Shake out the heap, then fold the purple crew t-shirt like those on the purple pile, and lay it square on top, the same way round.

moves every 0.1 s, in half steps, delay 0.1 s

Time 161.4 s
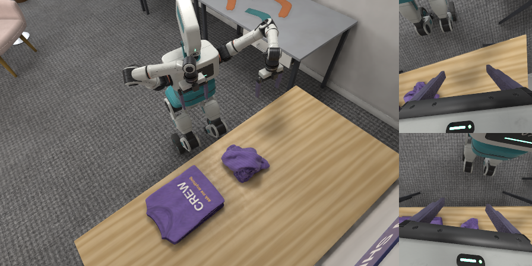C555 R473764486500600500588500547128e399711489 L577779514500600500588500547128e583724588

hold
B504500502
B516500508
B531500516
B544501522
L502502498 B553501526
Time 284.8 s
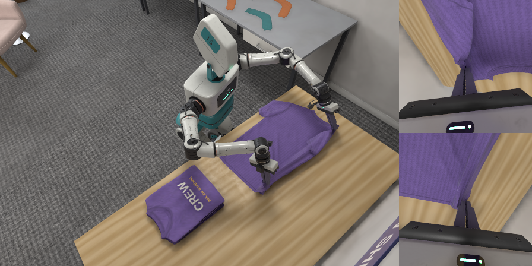C555 R562807383519595476573470438004e474747402 L671812465542580457471557577003e610756562

R509490487506532491500e505488505 L507494493483472513500
R510494488506532489500e507492503 L506494491483474513500
R511494486504534489500 L506496491481474515500
R509496485504534489500 L508498491481472515500
R509494485506532489500 L509498494483472515500
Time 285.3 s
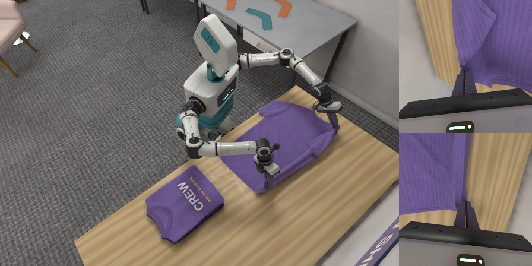C555 R564806379520595475547468418004e476746402 L673811462542578454446562556003e610757560

R511496486506532489500 L507496493483474513500
R511496486506532491500 L506496491483474513500
R511496486504532491500 L506498491481474515500
R509498485504532489500 L508498491481474515500
R509500485506534489500 L508498491481474515500
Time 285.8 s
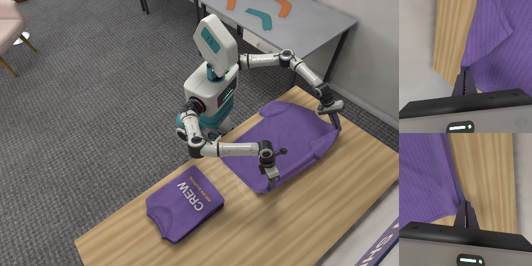C555 R567805375522594473514470406004e478746403 L675810460544576452425560527003e610758559

R509500485506534489500 L506500491483474515500
R511502486506532489500 L508502491483474515500
R511504486506532489500 L508502491481474515500
R511504486506532489500 L508502491481474515500
R511504486505532487500 L507502493483474515500
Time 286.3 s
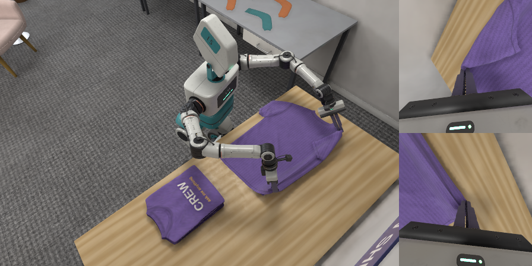C555 R570805371523593472481476405004e481747403 L677811458545574450414551498003e610760557

R509506485505532487500 L507502493483474515500
R507506485506532489500e510498502 L506504491481474515500
R509506485506532489500e509496504 L506506491481474515500
R510504488507532487500 L507506493481476515500
R508508489507532487500 L507504493481476515500
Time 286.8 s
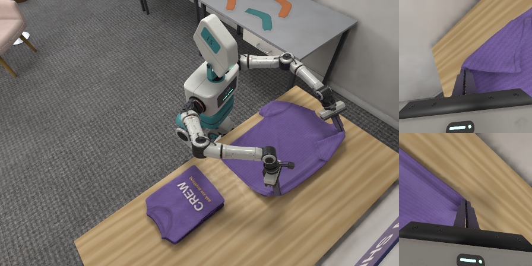C555 R572807368524592471454484413004e482747403 L678812456546572449411537472003e610761556

R509510487507532487500 L507504493481476517500
R509510487506532489500 L505506493481476517500
R509514487506532489500 L507508493481474515500
R511518484506528489500 L508512491481476513500
R512524480504524489500 L508516489484482511500
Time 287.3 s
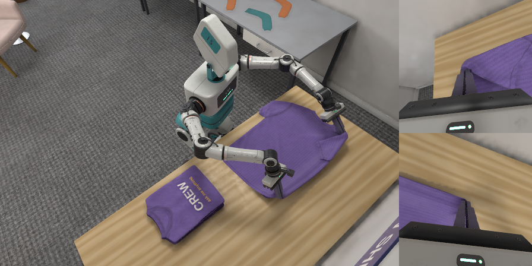C555 R575810364526592469429496430004e484749403 L680813454548570446417516447003e610763555

R514534480500514492500 L510524488489490506500
R514544478497506495500 L511530486492496499500e498514487
R514550482496500497500 L508534489493498495500
R509550487496500497500 L507532493493500495500
R505542493496500497500 L505530497494500497500
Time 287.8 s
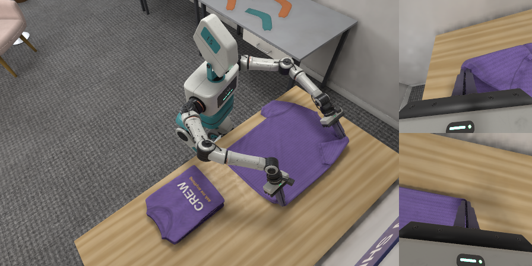C555 R578821359528590466423500436004e487754403 L683821451551565443420510440003e610767553

R503530496496500497500 L502520498496500497500
R500516500 L500510500
hold
hold
hold
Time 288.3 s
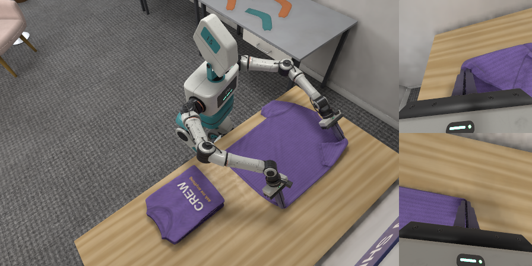C555 R579826359529589464423500436004e487757402 L683824450551563442420510440003e610770553

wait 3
L502502500
R504500501 L503502505 B500500499
R506500501 L505500507500498500500 B500500496
R507502503 L504500509 B500500493
R509502504500498500500 L504500511500498500500 B500500491
R515500507 L507500516500496500500 B500500488
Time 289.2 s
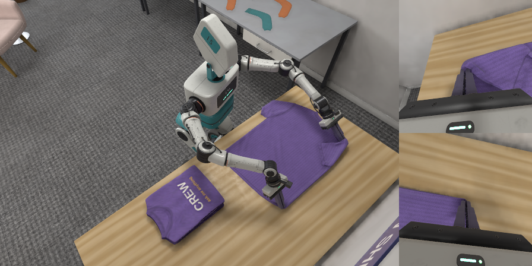C555 R578826358529589464422500437004e487757403 L682824449551563442420510441003e611770553

R520500510500498500500 L512500523 B500500486
R526500513500496500500 L513502529500496502500 B500500484
R533500517500494500500 L516502536500494502500 B500500482
R537500517500494500500 L518500542500492500500 B500500480
R541500520500494500500 L520500545500492500500 B500500479
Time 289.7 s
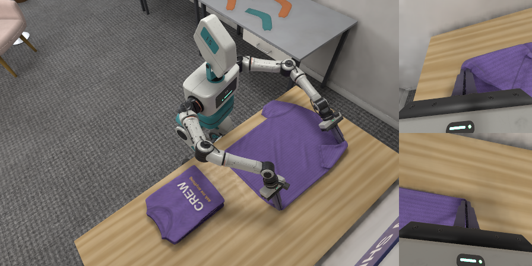C555 R575826356528589464422499438004e485757404 L681824446550563441419510442003e613769551

R545500523500492500500 L521500549500492500500 B500500478
R550500524500492500500 L524500554500492500500 B500500478
R552500524500492498500 L526500558498492500500 B500500477
R554500527500492498500 L527502560498492500500 B500500477
R552500526500492500500 L526502558500490500500e504488542 B500500477
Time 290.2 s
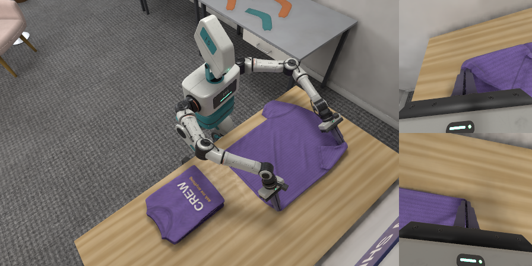C555 R573826355528589464421500439004e485759408 L680824444549563440418510443003e617768552

R554500527500492500500e547502521 L526502558502490502500e503490537 B500500478
R554500525498492500500 L526500558500490502500e504494544 B500500479
R554498525498492500500 L526502558500492500500e504496544 B500500480
R550502526500492500500 L526502556500492500500e505500540 B500500482
R546500523500492500500 L524500554500490500500 B500500483
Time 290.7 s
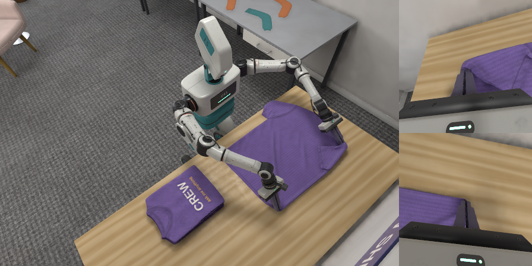C555 R573826356528589464421500439004e488761415 L680825444549563440418510443003e621766553

R545500521500492500500 L523500549500492500500 B500500485
R541500518500494500500 L520500543500494500500 B500500488
R535500517500496500500 L519500540500494502500 B500500491
R532500516498496500500 L516500536500494502500 B500500493
R524500513498496500500 L511500527500496500500 B500500495
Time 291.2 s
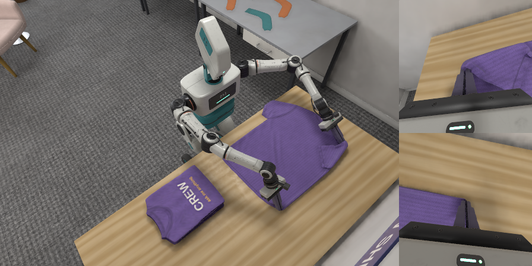C555 R576826357528589464422500438004e493763420 L681824447550563441419510442003e622767556

R519500510 L509502518500496500500
R515500507500498498500 L507502516
R511500506 L506500513500498500500
R506500503 L504500509
R504502501502500500500 L503500505
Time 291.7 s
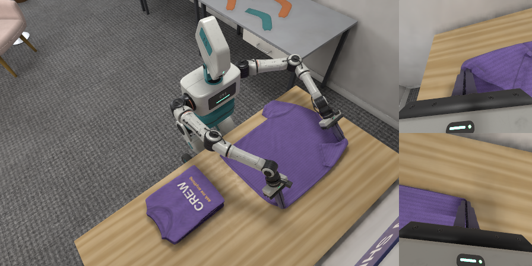C555 R579826359529589464423500436004e496764423 L683824450551563441420510441003e622767559

hold
hold
R500500500
hold
hold
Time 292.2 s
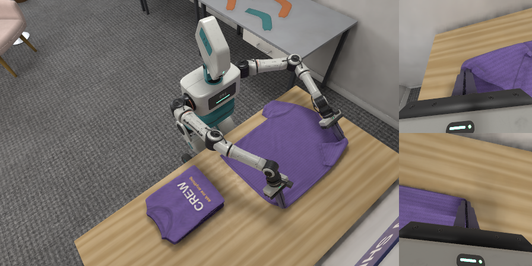C555 R580826359529589465423500436004e497765424 L683824451551563442420510440003e622767559

L500500500
L500500500500500500533
hold
L500498500
L500496500
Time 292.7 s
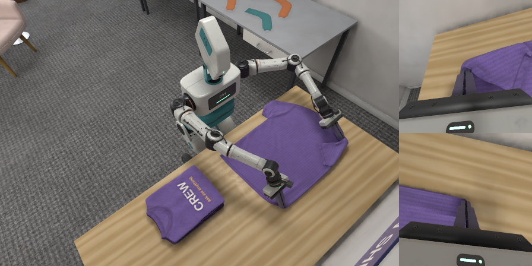C555 R580826359529589465423500436004e497765424 L683824451551563442420510441003e622767559

L500496500
L500496500
L500494500
L497488504502500502500
L494480509504500503500
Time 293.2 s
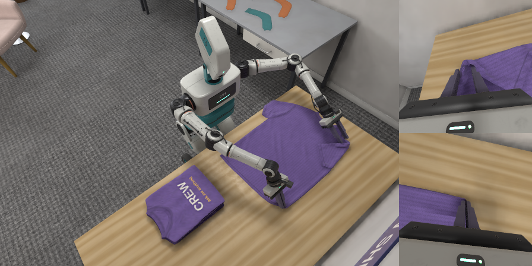C555 R580826359529589465423500436004e497765424 L683823451551563442420510440036e622767560

L492468511505498505500
L490462508508496510511
L491474494512498514500
L492488478513500519517
L497498463512500521500
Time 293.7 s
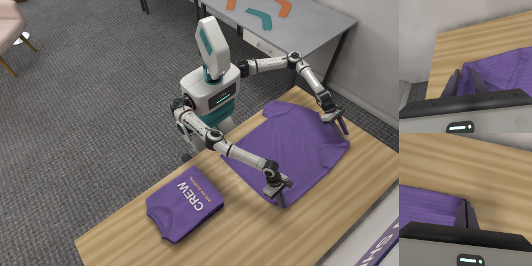C555 R580826359529589465423500436004e497765424 L681816453547570447421508440036e622763558

L500500457509500516503
L501502462506502511500
L501502474503500507500
L501500486502500502500
hold
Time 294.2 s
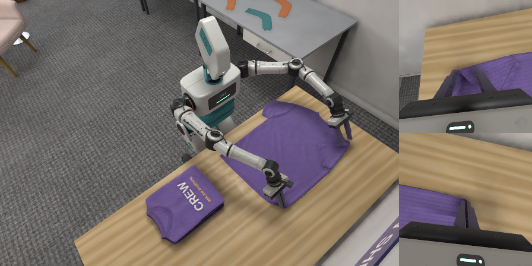C555 R580826359529589465423500436004e497765424 L681816443536580452420501441056e620762542

hold
hold
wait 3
L502500498
hold
hold
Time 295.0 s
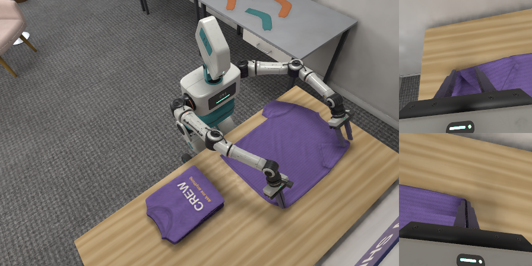C555 R580826359529589465423500436004e497765424 L681816442537580452419501441056e620762541

hold
L509520504500498500496
L517540507500498502492
L521548508500498502500
L519542508498498502500
L511526504
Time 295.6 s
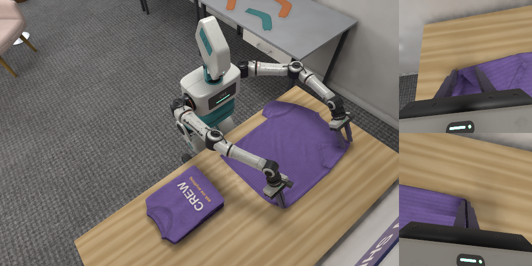C555 R580826359529589465423500436004e497765424 L685824444536580452420500440051e620766539

L506508503
hold
hold
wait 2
L500500500
L500504500
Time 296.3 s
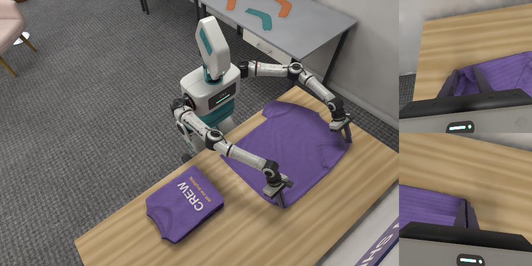C555 R580826359529589465423500436004e497765424 L686826444536580452421499439048e620767540

L500506500
L500506500
L500508500
L500508500
hold
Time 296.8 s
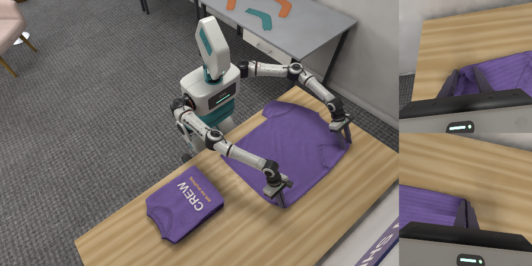C555 R580826359529589465423500436004e497765424 L686827444536580451421499439048e620768540

L500508500
hold
hold
hold
L500510502
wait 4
L502510500502500500492
hold
L500510500502500498491
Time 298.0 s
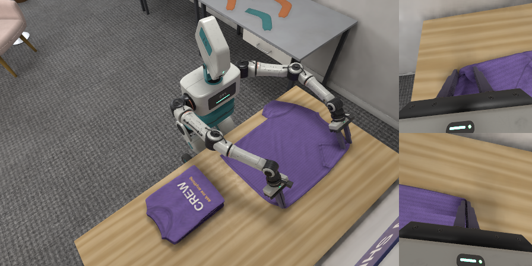C555 R580826359529589465423500436004e497765424 L686827444536579451421499439048e620768540

hold
hold
hold
L502510502504500501494
hold
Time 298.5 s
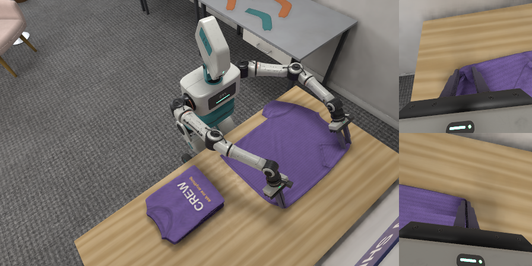C555 R579826359529589465423500436004e497765424 L686827444537579451421499439040e620768540

L503510505502500500493
hold
L503510505502500500492
hold
L501510504502498498493
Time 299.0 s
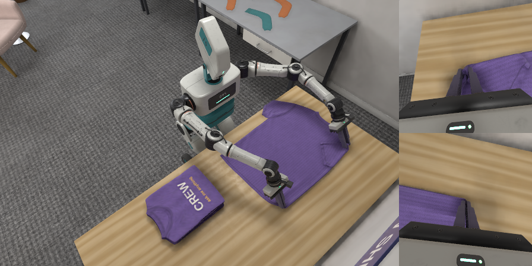C555 R580826359529589465423500436004e497765424 L686827444536579451420499440020e620768540

hold
L503510505502500500493
L503510505504500501493
hold
hold
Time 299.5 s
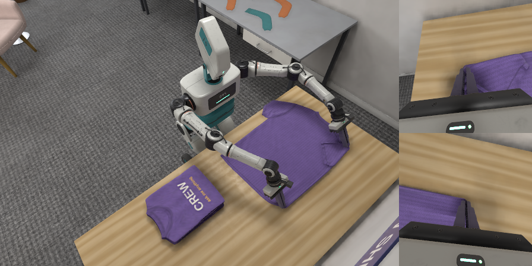C555 R580826359529589465423500436004e497765424 L686827444537579451421499439007e620768540

L502510502502500500500
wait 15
L502512502
hold
L502510502
hold
hold
hold
hold
hold
hold
hold
hold
hold
hold
hold
hold
hold
hold
L502512502
hold
hold
L502510502
hold
hold
hold
hold
hold
hold
hold
hold
hold
hold
L502512502
hold
L502510502
hold
hold
R500494502498500500500 L499504506500500500500
R497486504494502497500 L497498507498500498500
R492476509493502497500 L494488511497500495500
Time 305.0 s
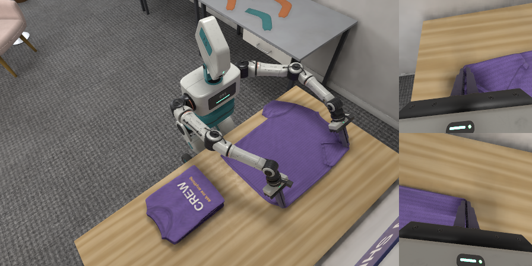C555 R579825359530588464423500436004e496764423 L685826444537579451420499439007e621768540

R491472513491502496500 L491476513495500495500
R489470516489502494500 L491472515493500495500
R487472516489500492500 L489474516493500493500
R484474517489500492500 L487476516493500493500
R486476520489500492500 L486478518491500494500
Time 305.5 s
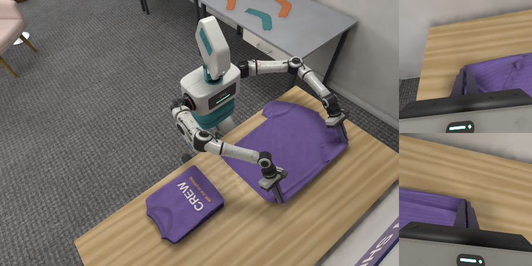C555 R577818363534582455422498437004e484755417 L683820448541574447420501440007e622765550

R486476520489500492500 L486478520491500494500
R484476519489500492500 L486478520493500495500
R482478521487502491500 L486480518493500495500
R483480523487500491500 L486480520491500494500
R484480521489500492500 L486478520491500494500
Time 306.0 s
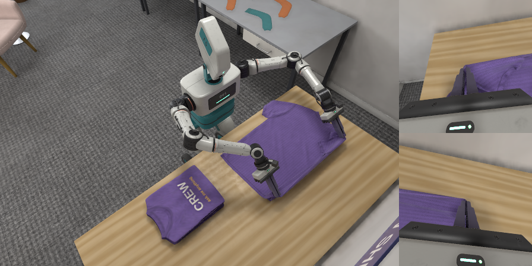C555 R572811369542573445422497437004e471747414 L678814454545566440420500440007e622764564

R484478519489500492500 L486478520493500495500
R484480521489500492500 L484480519493500495500
R481482523488502490500 L484484521491500492500
R481488523486502489500 L484488521489500492500
R481494523485500491500e480490500 L484494521489500492500
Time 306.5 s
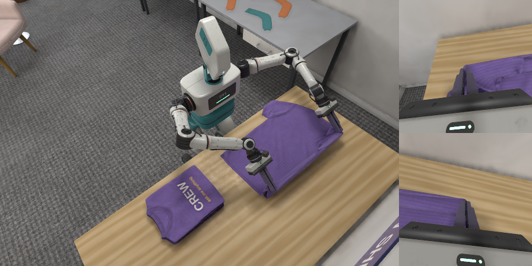C555 R568806375547563438422498438004e464744413 L674809459549559436420501439007e621765573

R481500525485500491500e484496499 L483498523491500492500
R481504525488502490500 L483500523491500494500
R484504519489502492500 L486502518491500494500
R490504512493500495500 L491504513495500495500
R495504507
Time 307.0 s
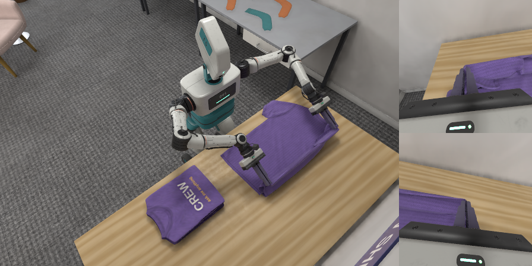C555 R563806381552551432422497438004e459744412 L670809464553550431420500439007e618769583

hold
L500502500
hold
hold
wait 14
Re502500500 Le500518502
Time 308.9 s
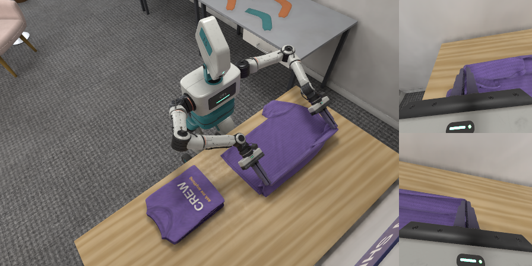C555 R563806381553550431422497438004e459745412 L670809464553549431420501440007e618769584

Re504500501 Le500528502
Le498524502
Le498520502
Le498522500
Le498524500
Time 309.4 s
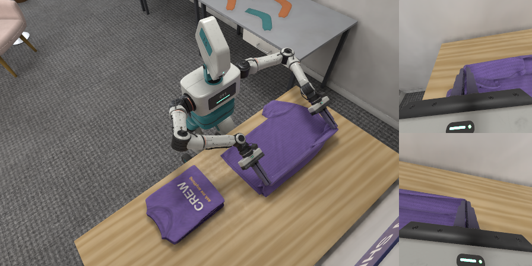C555 R563806381553550431422497438004e459745412 L670809464553549431420501440007e618776585

Le498524498
Le498524498
Le496530499
L500498500e496530497
Le496530497
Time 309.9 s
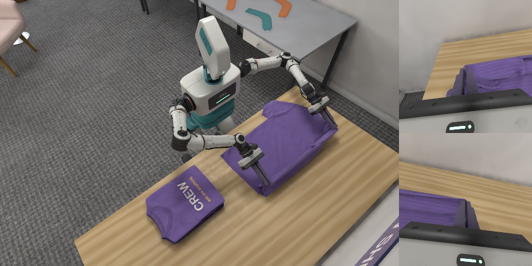C555 R563806381553550431422497438004e459745412 L670809465553550431420500440007e617781584

Le497532493
Le495534495
Le493538493
Le490548488
Le489552484
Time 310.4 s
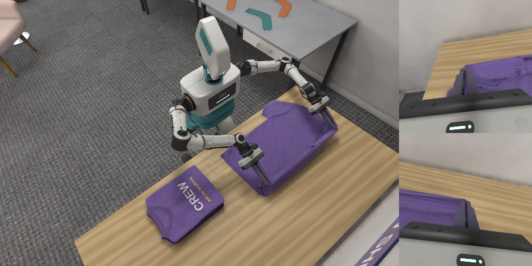C555 R563806381553550431422497438004e459745412 L670809465553549431420500440007e616790583

Le487554481
Le484556477
Le481560470
Le478562465
Le475562459
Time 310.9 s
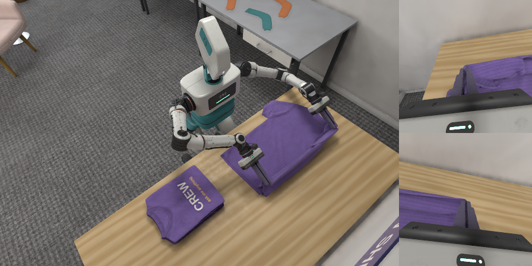C555 R563807381553550431422497438004e459745412 L670809465552549431420500440007e611809575

Le471560452
Le467558447
R500502502498502500500 L500500502498498500500e473546460
R497504506496500497500 L495502505496498497500e482528488
R492506511493500497500 L492502509495498495500e484516511
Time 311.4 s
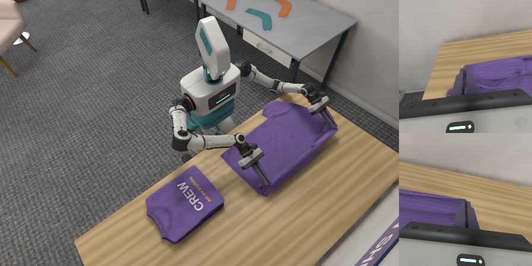C555 R563807382553549431422497438004e459746412 L669809465553548430420500439007e604821565

R487510514491502494500 L490502512493500495500e479516523
R489514516489502492500 L489506514491500494500e476520528
R489516516489500492500 L488510512489500492500
R489516514491500492500 L490510510491500492500
R491518513491500494500 L492512511493500495500
